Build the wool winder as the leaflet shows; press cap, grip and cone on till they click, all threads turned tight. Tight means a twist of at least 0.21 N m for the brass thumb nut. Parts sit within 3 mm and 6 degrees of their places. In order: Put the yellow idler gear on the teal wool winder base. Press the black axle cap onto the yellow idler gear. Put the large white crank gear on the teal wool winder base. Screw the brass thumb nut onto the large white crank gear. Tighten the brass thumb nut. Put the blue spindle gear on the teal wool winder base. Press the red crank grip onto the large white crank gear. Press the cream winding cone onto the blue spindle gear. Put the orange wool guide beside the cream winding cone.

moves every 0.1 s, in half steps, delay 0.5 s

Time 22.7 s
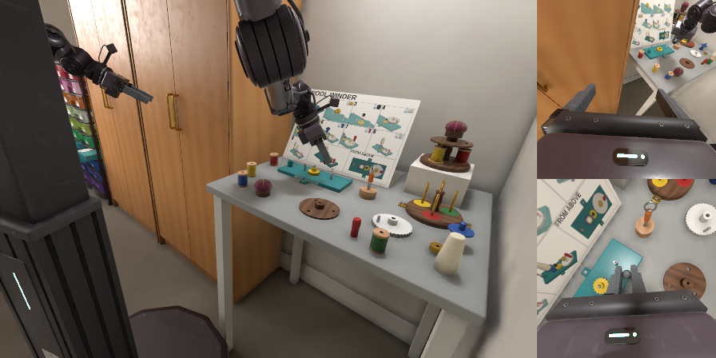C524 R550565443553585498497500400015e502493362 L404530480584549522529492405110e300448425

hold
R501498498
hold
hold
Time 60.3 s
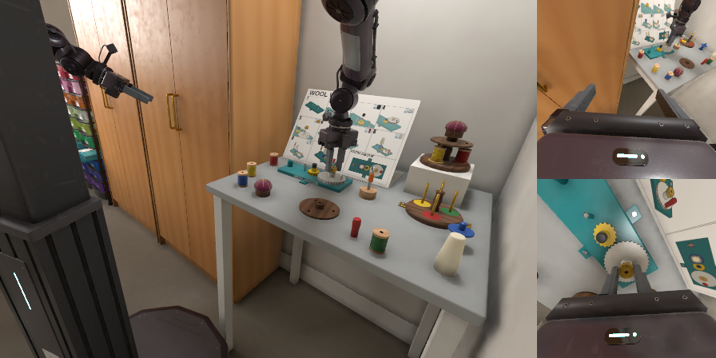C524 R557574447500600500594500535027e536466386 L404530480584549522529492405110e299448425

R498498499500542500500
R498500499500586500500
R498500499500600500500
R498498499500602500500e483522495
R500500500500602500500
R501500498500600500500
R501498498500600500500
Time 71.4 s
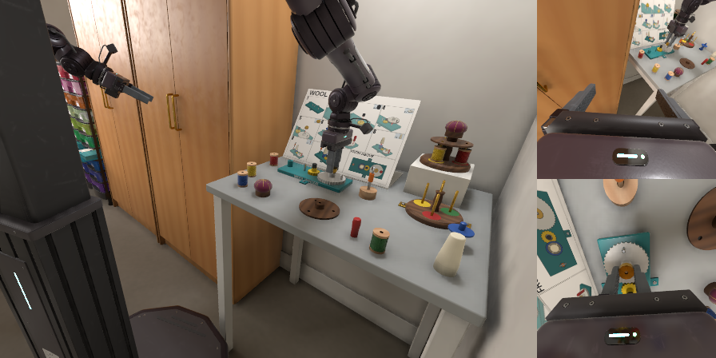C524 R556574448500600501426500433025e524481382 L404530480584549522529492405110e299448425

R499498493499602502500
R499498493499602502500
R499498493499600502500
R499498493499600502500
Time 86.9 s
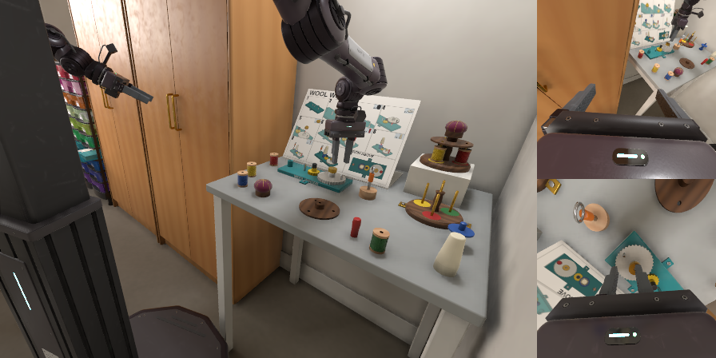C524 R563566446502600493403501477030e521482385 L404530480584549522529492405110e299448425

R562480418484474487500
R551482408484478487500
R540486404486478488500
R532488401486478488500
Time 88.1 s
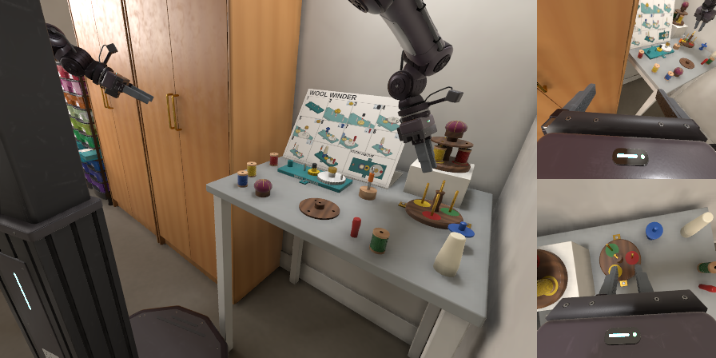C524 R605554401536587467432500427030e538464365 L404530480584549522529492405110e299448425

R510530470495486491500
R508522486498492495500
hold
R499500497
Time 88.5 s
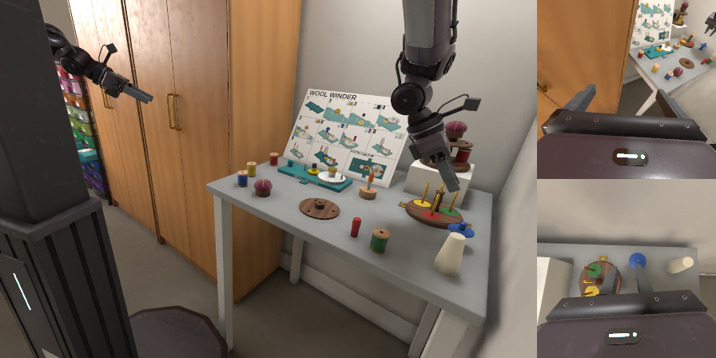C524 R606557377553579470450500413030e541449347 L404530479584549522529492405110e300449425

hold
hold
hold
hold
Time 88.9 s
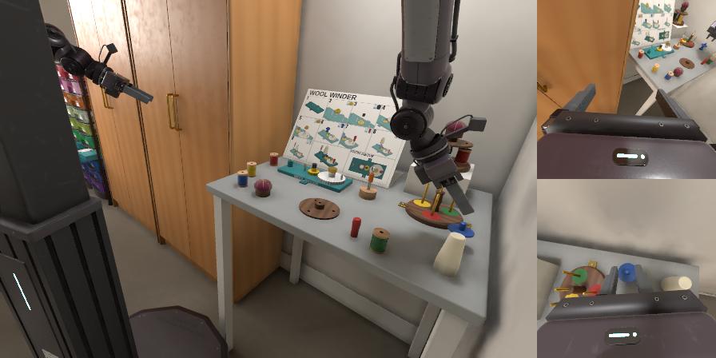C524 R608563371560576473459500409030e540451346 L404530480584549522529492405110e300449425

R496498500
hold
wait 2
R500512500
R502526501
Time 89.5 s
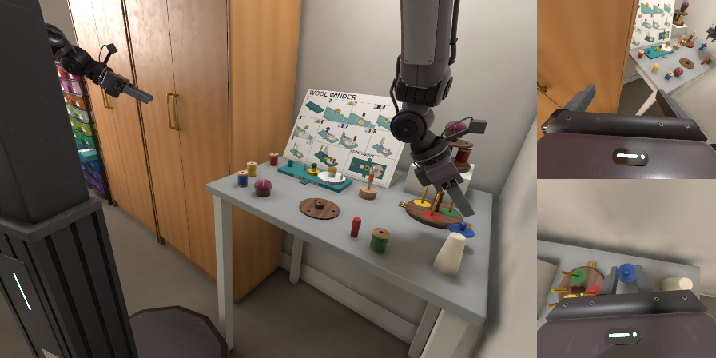C524 R608563371560575473459500409030e540451346 L404530480584549522529492405110e300449425

R505536498
R510536496
R507528494
R504516495
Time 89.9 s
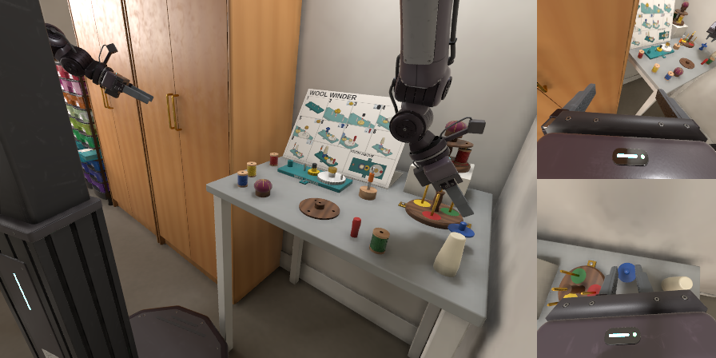C524 R608564371560575473459500409030e539452346 L404530480584549522529492405110e300449425

hold
hold
R498498499500500500470
R498498499
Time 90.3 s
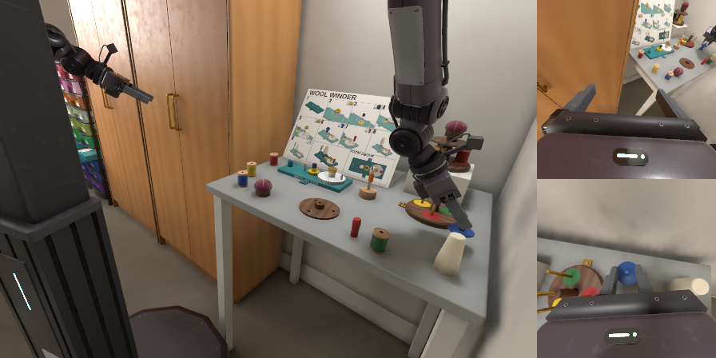C524 R610572371560576473458500409030e537459348 L404530480584549522529492405110e300449425

hold
hold
hold
hold
hold
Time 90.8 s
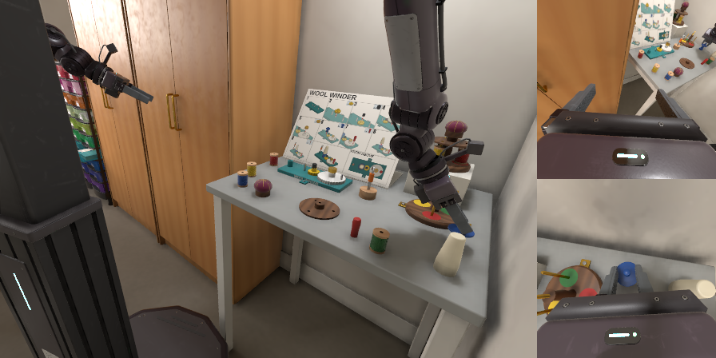C524 R611573371560575473459500409030e536461350 L404530480584549522529492405110e300449425

hold
R499486497
R497472501500498500500
R486468514500490500500
R470468526500482500500
R449468544500480500500
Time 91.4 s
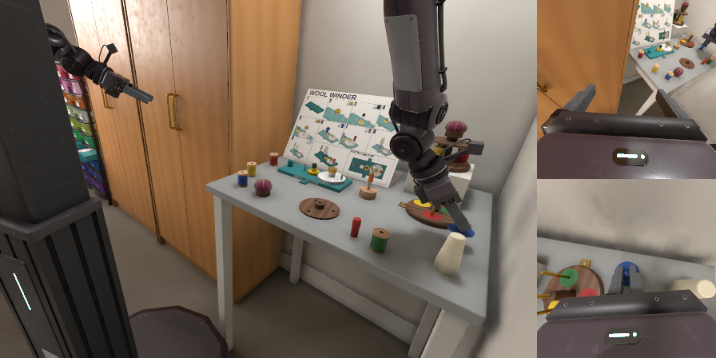C524 R611573371560576473459500409010e536461350 L404530480584549522529492405110e300449425

R434468559500478500500
R427472567500478500500
R425476573500480500500
R426480573500482500500
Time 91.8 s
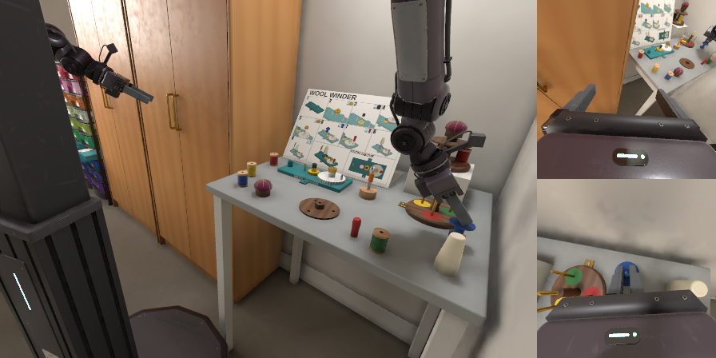C524 R610569372561576475462500408010e538456347 L404530480584549522529492405110e300449425

R430480575500482500500
R429482577500482500500
R429484579500484500500
R429486579500484500500
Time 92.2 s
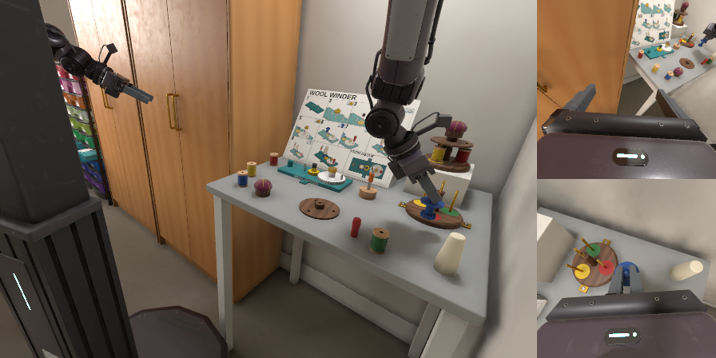C524 R594562386564576487480500402010e541447346 L404530480584549522529492405110e300449425

R430486579503482499500
R434488581503482499500
R435490584500484500500
R436494586500484500500
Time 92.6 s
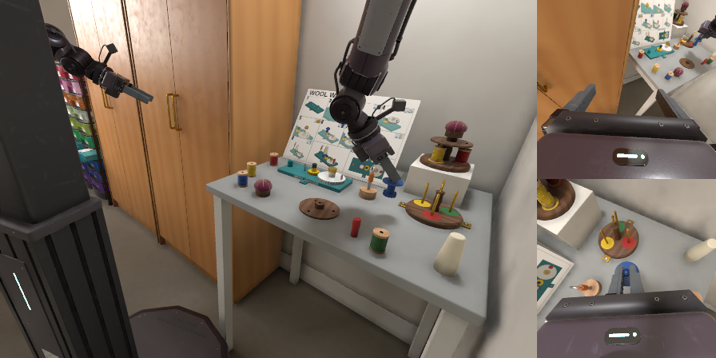C524 R580558402565576494492500400010e541449347 L404530480584549522529492405110e300449425

R440496588500484500500
R444496589500484500500
R446500590502484501500
R447504591502484501500
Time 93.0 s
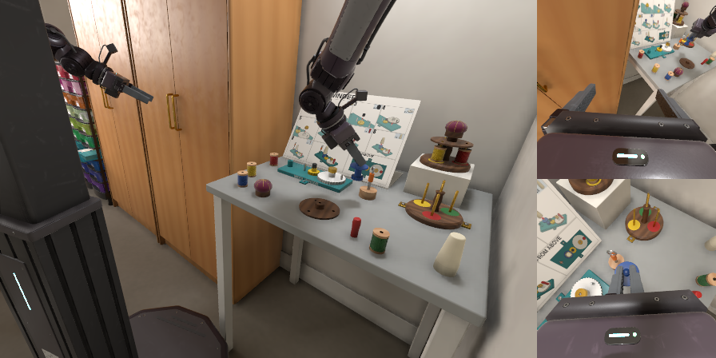C524 R563555422566575504506500400010e538459352 L404530480584549522529492405110e300449425

R451508588500484500500
R458514576500484500500
R466520557502484501500
R480518533502488501500
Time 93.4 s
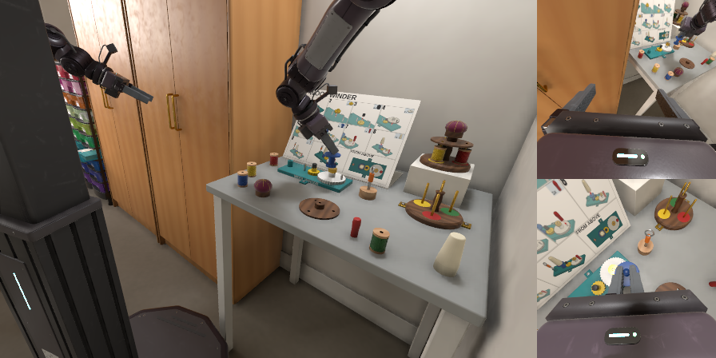C524 R552555440565575511517499401010e536466360 L404530480584549522529492405110e300449425

R493516512500492500500
R497510501
hold
R501498498
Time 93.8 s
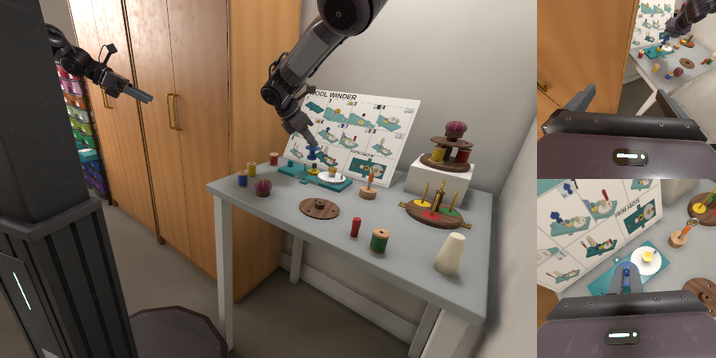C524 R540558461563576520530500405010e532473377 L404530480584549522529492405110e299448425

hold
hold
hold
R500500496
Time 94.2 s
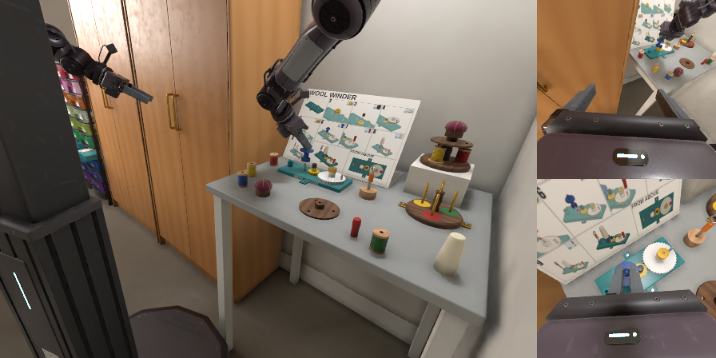C524 R538561464562575523535500406010e532473379 L404530480584549522529492405110e299448425

hold
hold
hold
hold
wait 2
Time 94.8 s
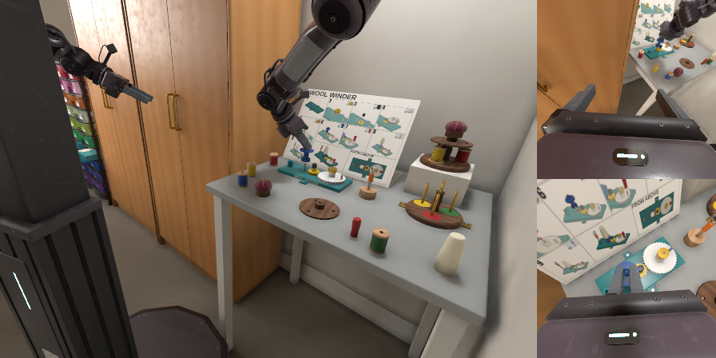C524 R538561464562575523535500406010e532473379 L404530480584549522529492405110e299448425

R501506498
R501514498
R501514498
R501512498
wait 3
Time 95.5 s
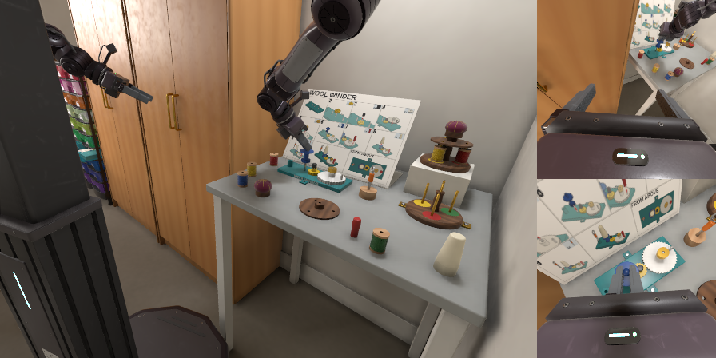C524 R538562464562576523535500406010e531473380 L404530480584549522529492405110e299448425

R501506498
R501512498
R501518498
R501522498
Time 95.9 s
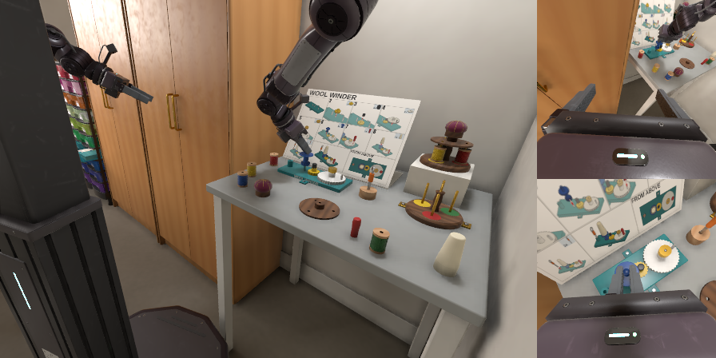C524 R538564464562575523535500406010e531474381 L404530480584549522529492405110e299448425

R501518498
R499512497500500500515
hold
hold
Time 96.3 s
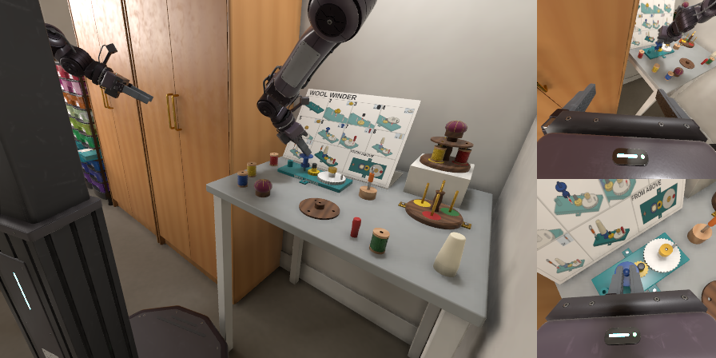C524 R538566464561576523535500406010e531474381 L404530480584549522529492405110e299448425

hold
hold
hold
hold
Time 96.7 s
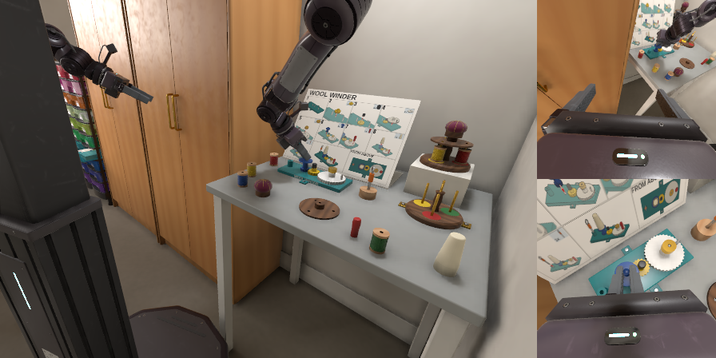C524 R538570464562576523535500406010e529475383 L404530480584549522529492405110e299448425

R501500498
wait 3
R495486496
R492472494
R492468488500504500500
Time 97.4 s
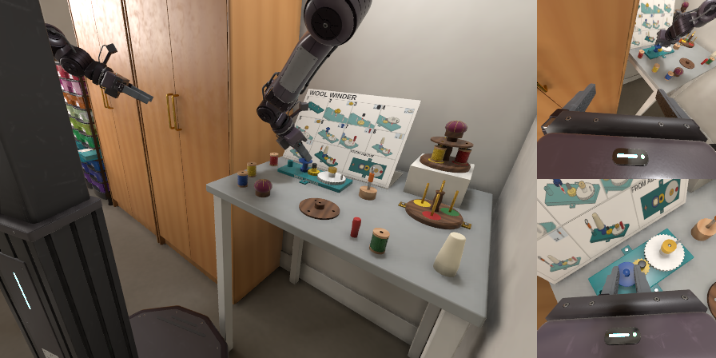C524 R538570464562576523535500406025e529475383 L404530480584549522529492405110e299448425

R495472476500508500511
R503482451501510503500
R512494423498512504500
R517504405499512502500
R520510398501510503500
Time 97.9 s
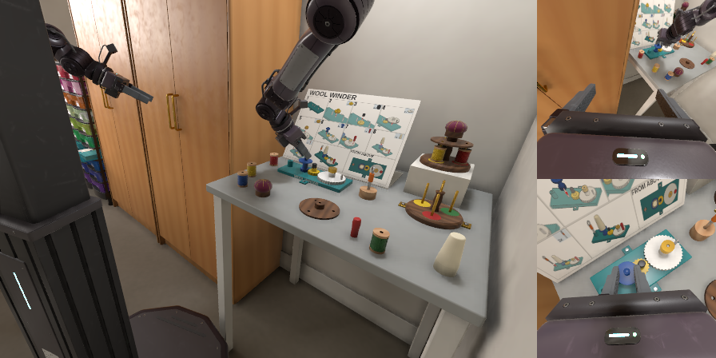C524 R537567464561576523535500406025e530474382 L404530480584549522529492405110e299448425

R522508394498510504500
R522504394498514504500
R518498395499520502500e507470442
R516492394499522502500e504468443
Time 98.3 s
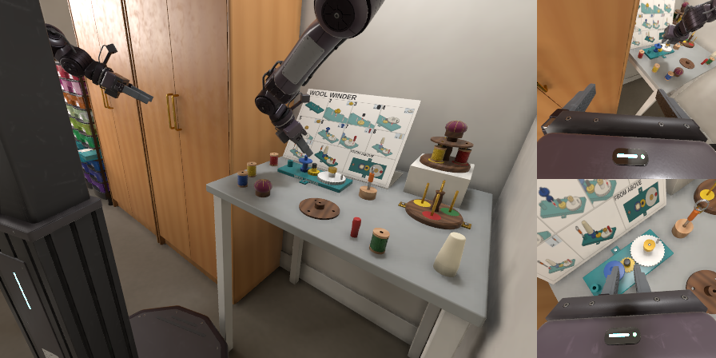C524 R538563451562577517527500404035e534471370 L404530480584549522529492405110e299448425

R515490391499526502500e503466445
R515490391499530502500
R516492392499532502500
R518494395500534500500
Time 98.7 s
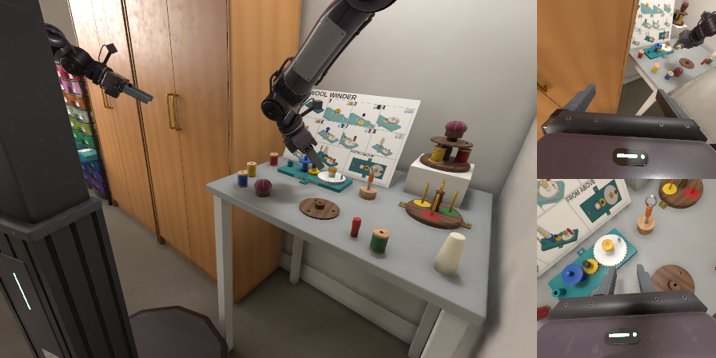C524 R542565431561578512519500402036e537464360 L404530480584549522529492405110e300448425

R517498401500534500500
R519504408500534500500
R517510423500532500500
R514518439499528502500
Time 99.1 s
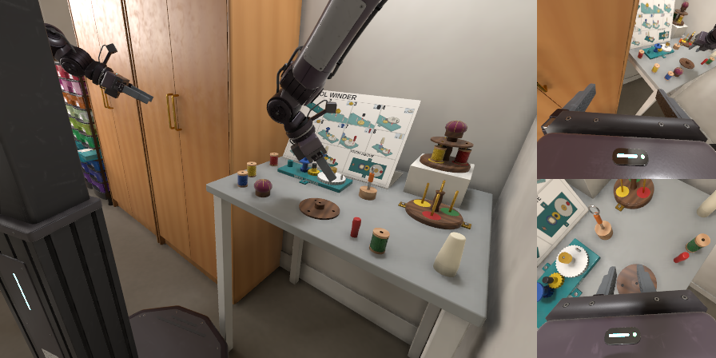C524 R546563407561579500499500400036e538457348 L404530480584549522529492405110e300449425

R509520463499520502500
R506516481498510499500
R503510493500504500500
hold
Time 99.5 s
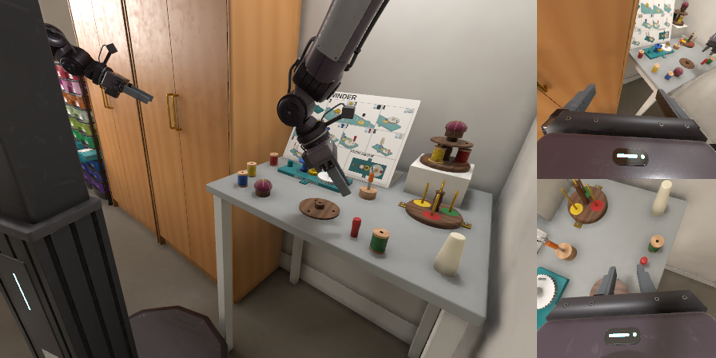C524 R550562385559580485474501404036e537451339 L404530480584549522529492405110e300449425

hold
hold
hold
R503512499
